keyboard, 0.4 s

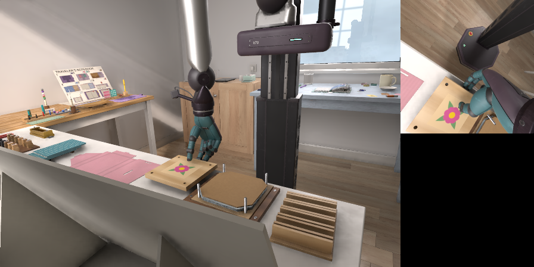R -34 303 675, -36 79 -50, 46 61 64, 40, tips 15 19 124, 24 73 125, 6 74 125, -10 40 66, -21 39 59. Base. Camera 331, -2 31 95, 100 6 0

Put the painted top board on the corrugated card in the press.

> a6 r2 s9 k2 j1 z3 index 1 1 0 middle 1 1 0
